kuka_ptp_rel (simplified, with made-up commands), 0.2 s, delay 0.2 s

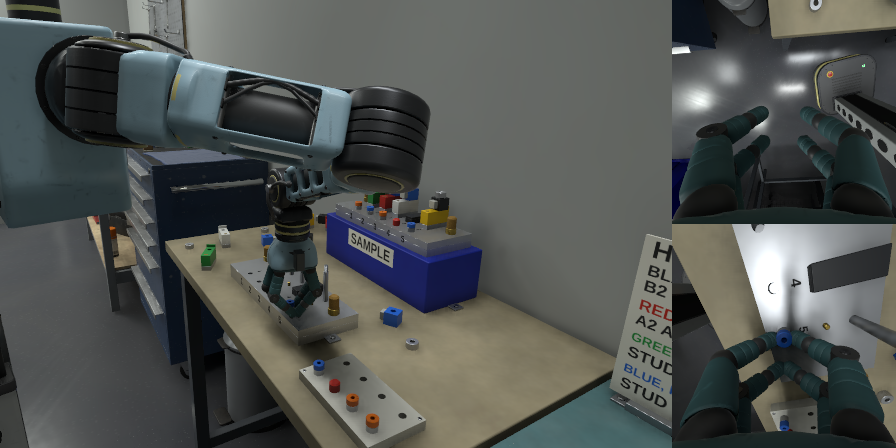R joints 81 50 -110 123 -111 70 -81, 351 -153 897, 0 1 -100, 93 -37 0, 9, tips 18 -12 129, 19 13 130, -19 5 127, -19 -5 127. L joints 98 124 -99 135 -95 92 -94, 246 450 1030, 0 0 -100, -25 -97 0, 32, tips 19 24 131, 19 -24 131, -19 -24 131, -19 24 131. Torso joints 778. Base. Camera -93 -752 1288, 64 71 -30, 74 -67 2

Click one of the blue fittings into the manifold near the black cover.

R: PTP_REL {A1 0.01, A2 0.00, A3 0.02, A4 0.19, A5 -0.06, A6 0.09, A7 0.19}
R: GRIP(0.0)
L: PTP_REL {A1 -0.02, A2 0.13, A3 -0.04, A4 0.05, A5 -0.05, A6 -0.06, A7 -0.08}
